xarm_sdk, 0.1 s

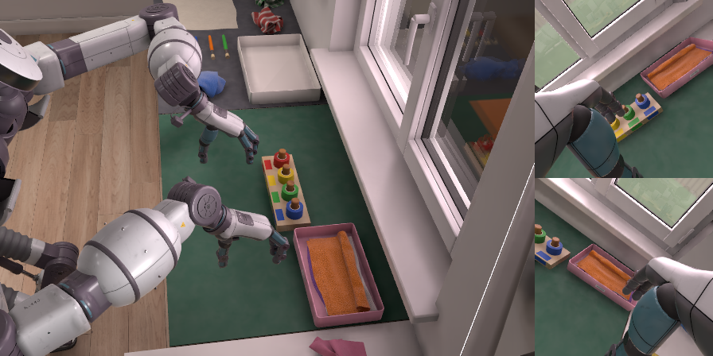R 730 -295 198, 2 0 -100, 98 17 2, 100, tips 21 -2 153, 30 117 155, 5 118 155. L 681 44 200, 2 0 -100, -100 -1 -2, 100, tips 21 2 153, 30 -118 155, 6 -118 154. Base. Camera 675 -1175 1287, 7 72 -69, 100 -6 4
right.set_servo_cartesian([729.5, -294.6, 198.4, 178.7, 0.1, 100.1])
right.set_gripper_position(712)
right.move_thumb(21.3, -2.5, 153.4)
right.move_index(30.2, 117.4, 155.1)
right.move_middle(5.4, 117.9, 154.8)
left.set_servo_cartesian([681.1, 43.9, 199.7, -178.7, -0.2, -89.4])
left.set_gripper_position(716)
left.move_thumb(21.4, 2.5, 152.9)
left.move_index(29.9, -118.1, 154.8)
left.move_middle(5.6, -118.3, 154.5)
base.move(0.0, 0.0, 0.0)

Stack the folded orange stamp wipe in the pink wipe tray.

finish()
